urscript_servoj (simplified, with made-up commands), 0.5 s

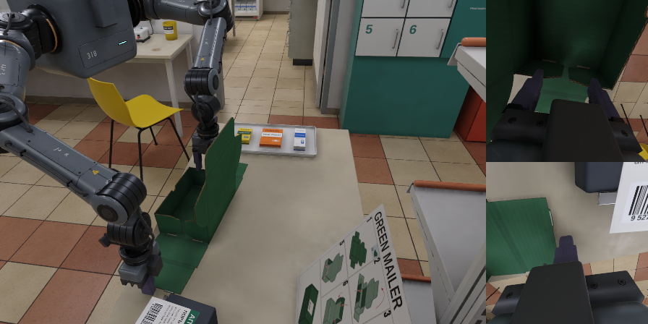R joints 71 48 -96 58 -67 0 88, 532 -466 28, -1 -1 -100, 21 -98 1, 0. L joints 89 -2 -116 77 -61 5 89, 470 -55 89, 1 -6 -100, -99 -15 0, 75. Torso joints 488. Base. Camera 963 -779 722, -38 72 -58, 90 44 -3
right: servoj([1.2438, 0.8427, -1.6789, 1.0078, -1.1732, -0.0069, 1.5323])
right: rq_move(255)
left: servoj([1.5565, -0.0375, -2.0207, 1.3483, -1.0702, 0.0797, 1.5578])
left: rq_move(50)
set_torso([0.488])
set_base([0.000, 0.000, 0.0000])

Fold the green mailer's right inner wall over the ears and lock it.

right: servoj([1.2222, 0.8207, -1.7081, 0.9997, -1.1300, 0.0128, 1.5521])
left: servoj([1.5391, -0.0403, -2.0321, 1.3396, -1.0589, 0.0725, 1.5541])
left: rq_move(49)
set_torso([0.490])
